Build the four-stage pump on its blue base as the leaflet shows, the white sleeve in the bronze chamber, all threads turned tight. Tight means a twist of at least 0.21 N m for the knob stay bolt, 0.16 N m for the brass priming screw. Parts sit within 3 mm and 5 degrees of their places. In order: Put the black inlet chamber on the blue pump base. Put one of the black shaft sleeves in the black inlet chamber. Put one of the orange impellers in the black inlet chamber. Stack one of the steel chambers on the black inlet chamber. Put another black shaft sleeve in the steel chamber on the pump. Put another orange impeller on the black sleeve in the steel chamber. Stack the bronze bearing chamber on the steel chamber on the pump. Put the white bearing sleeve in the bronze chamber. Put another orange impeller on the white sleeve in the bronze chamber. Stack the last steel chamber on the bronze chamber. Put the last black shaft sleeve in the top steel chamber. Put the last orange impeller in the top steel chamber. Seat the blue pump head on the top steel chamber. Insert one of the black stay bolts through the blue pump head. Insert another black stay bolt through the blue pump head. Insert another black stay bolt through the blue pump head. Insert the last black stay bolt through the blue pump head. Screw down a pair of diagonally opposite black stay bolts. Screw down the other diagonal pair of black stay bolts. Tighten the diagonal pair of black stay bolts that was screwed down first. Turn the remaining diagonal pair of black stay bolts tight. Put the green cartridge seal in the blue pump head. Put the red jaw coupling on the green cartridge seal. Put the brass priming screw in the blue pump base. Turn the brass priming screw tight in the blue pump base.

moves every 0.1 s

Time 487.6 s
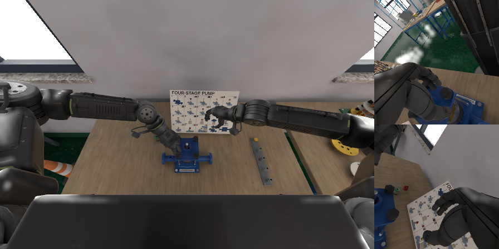C557 R528613330480598504434483574038t513514604i520565605m505564605r492534555l482533550e617560279 L481626303500600500416500554041t513488605i520435606m505434606r492466555l482467550e399553298 E500557

R547467522501520514500 L484498505500476500500
R547467522501520514500 L484498505500476500500e481492483
R547467521502520514500 L485498506500475500500
R547466521502520514500 L485499506500475500500
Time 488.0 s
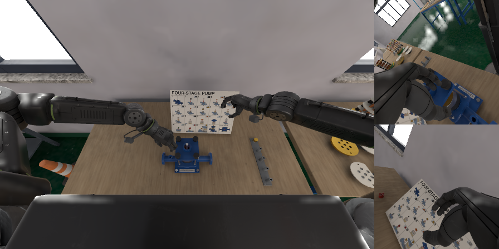C557 R544602338466593511457474586038t513514604i520565605m505564605r492534555l483533550e624555266 L476626305500600500404500529041t513488605i520435606m505434606r492466555l482467550e392551292 E500557

R547467521502519514500 L485500507500476500500
R547467521501519514500 L484501508500476500500
R546467520501519514500 L484503509500476500500
R544469519501519514500 L484505510500476500500
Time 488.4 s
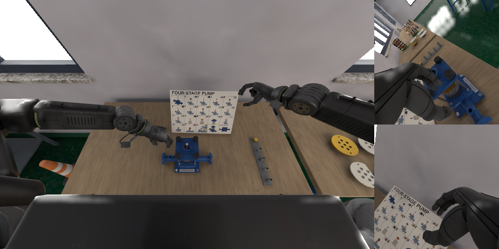C557 R559591346455587521481468593038t513514604i520565605m505564605r492534555l483533550e627551257 L470627308500600500400500501041t513488605i520435606m505434606r492466555l482467550e387549286 E500557

R538472516502517512500 L484508511500476500500
R530478513501513509500 L485510513501476500500
R519486508501508505500 L485514515501476500500
L484517518501475500500
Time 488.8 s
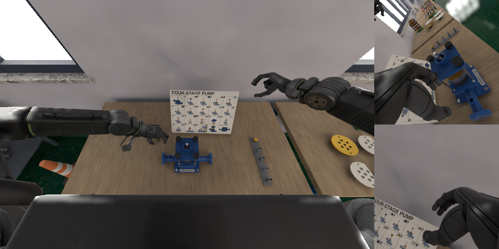C557 R568584351450582529498466594038t513514604i520565605m505564605r492534555l483533550e628550252 L465631313500600500404500473041t513488605i520435606m505434606r492466555l482467550e383551281 E500557

L484523521500475500500
L484527524500475500500
L484531526500476500500
L484532527501476500500
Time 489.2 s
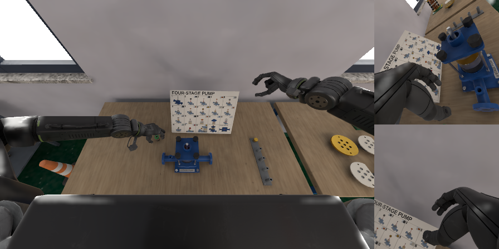C557 R569584351450582529498466594038t513514604i520565605m505564605r492534555l483533550e628549252 L460640321500600499415500447041t513488605i520435606m505434606r492466555l482467550e383558279 E500557

L484533527501475500500
L484533527501475501500
L484533527501475501500
L484533527501475500500
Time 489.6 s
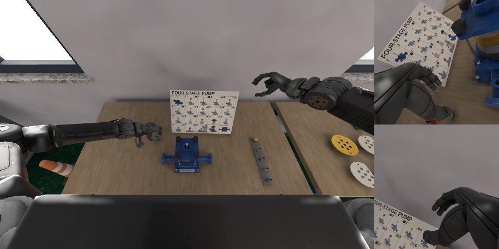C557 R569584351450582529498466594038t513514604i520565605m505564605r492534555l483533550e628549252 L455651330500600499433499426041t513488605i520435606m505434605r492466555l482467550e385567279 E500557

L484533527501475500500e512528502
L484533527501475500500
L484533528501475501500
L485532527501476500500
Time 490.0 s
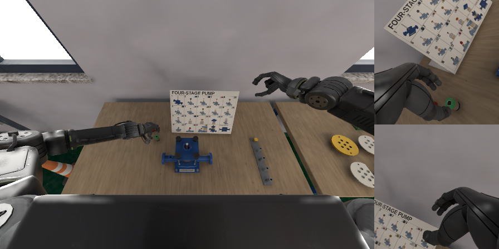C557 R569584351450582529498466594038t513514604i520565605m505564605r492534555l483533550e628549252 L450662340500600499457499410041t513488605i520435606m505434605r492466555l482467550e389576279 E500557

L487528524501479500500
L489523519501482500500
L493514511
L496507505
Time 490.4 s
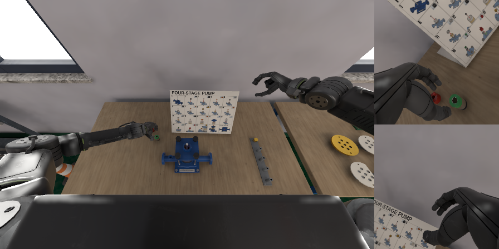C557 R569584351450582529498466594038t513514604i520565605m505564605r492534555l483533550e628549251 L446669345500600499474500403041t513488605i520435606m505434605r492466555l482467550e393584280 E500557

L499502501500498501500
hold
hold
hold
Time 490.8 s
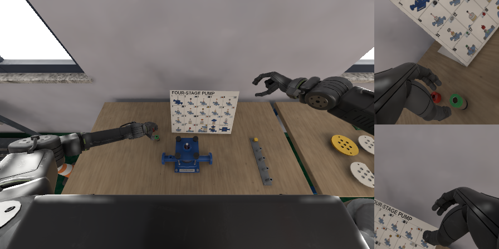C557 R569584351450582529498466594038t513514604i520565605m505564605r492534555l483533550e628549252 L446669346499600499475499403041t513488605i520435606m505434605r492466555l482467550e394584280 E500557

L500508500
L501517501501500500500
L502525501
L502528500
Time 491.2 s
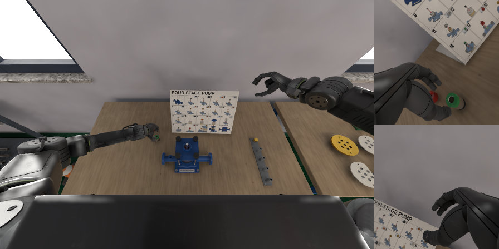C557 R569584351450582529498466594038t513514604i520565605m505564605r492534555l483533550e628549252 L447675347500600500475500403041t513488605i520435606m505434605r492466555l482467550e396587280 E500557

L501526500
L500523499
L500518499
L499513499
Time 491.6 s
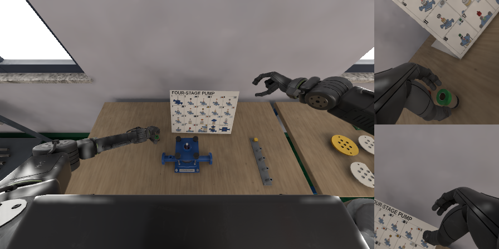C557 R569584351450582529498466594038t513514604i520565605m505564605r492534555l483533550e628549252 L447683347499600500475500403041t513488605i520435606m505434605r492466555l482467550e401592280 E500557

L500508499
hold
hold
L499499499t500496500i500504500m500503500
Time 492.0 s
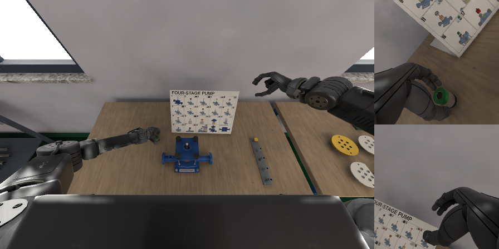C557 R569584351450582529498466594038t513514604i520565605m505564605r492534555l483533550e628549252 L447684347499600500475500403040t513487605i520435606m505434605r492466555l482467550e402593280 E500557

Lt500494500i500506500m500505500
Lm500505500
Lt500494500i500507500m500506500
Lt500494500i500507500m500506500
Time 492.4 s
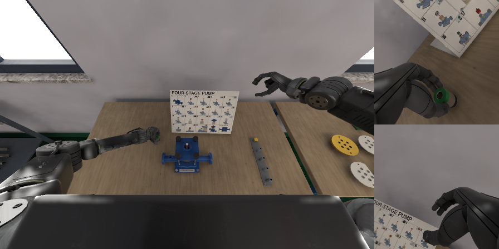C557 R569584351450582529498466594038t513514604i520565605m505564605r492534555l483533550e628549252 L447684347499600500475500403027t513481605i520442606m505441606r492466555l482467550e402593280 E500557

Li500507500m500506500
Lt499499500m500506500
Li499501499m500506499
Lt500494499i499504499m500502499
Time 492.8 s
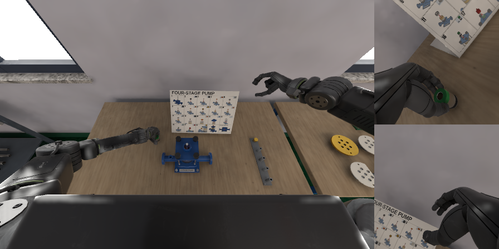C557 R569584351450582529498466594038t513514604i520565605m505564605r492534555l483533550e628549252 L447684347499600500475500403023t512481605i520445606m505446606r492466555l482467550e402593280 E500557

Lt501488497i499506498m500502498r500500498l500500499
Li499505499m500501499l500500498
Lt501490498r500500497
Lm500503499l500500498
Li499506499r500500498l500500498
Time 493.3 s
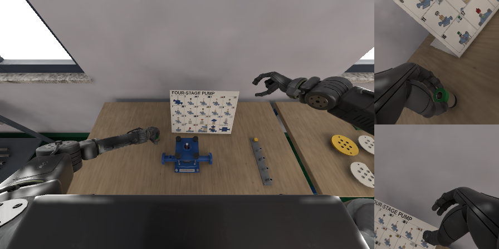C557 R569584351450582529498466594038t513514604i520565605m505564605r492534555l483533550e628549252 L447684347499600500475500403022t512479605i520445606m506445605r492466552l482467548e402593280 E500557

hold
Lr500500498l501499498
hold
L499493499
L500482499e492488503
L502467497500501499500i499506498r500499499l500500499e485480503
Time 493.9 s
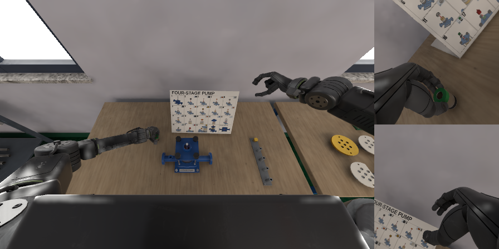C557 R569584351450582529498466594038t513514604i520565605m505564605r492534555l483533550e628549252 L447682347499600500475500403022t512479605i520445606m506445605r492466550l483466545e401592280 E500557

L506456495500503499500e481474503
L511447491500505500500e479471502
L517442487500508500500t502490498m499504499r499499499e479469502
L521438484500510500500t502489497i499507498l500499499e481468503
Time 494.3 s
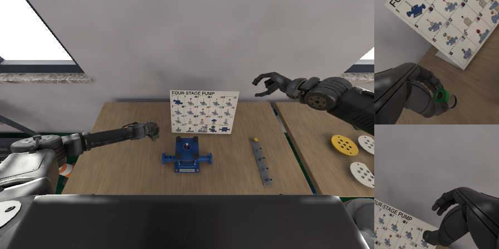C557 R569584351450582529498466594038t513514604i520565605m505564605r492534555l483533550e628549252 L450667345500600501471501404022t512479605i520445606m505445605r492465549l482466545e394583280 E500557

L524437483499512500500r500499498
L525436482499512500500r500499498
L525436482499513499500l500500499
L525436481499513499500
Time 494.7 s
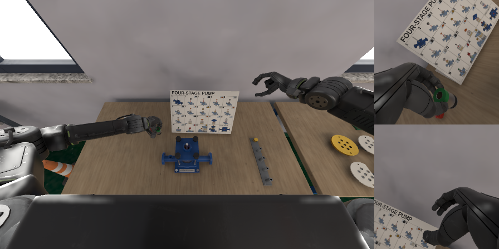C557 R569584351450582529498466594038t513514604i520565605m505564605r492534555l483533550e628549252 L458646339500600501459500409021t513479605i521445606m505446605r492464548l482465543e389573281 E500557

L526437481500513499500
L530441478500515500500e499474510
L536446475500518500500
L542454471499521500500
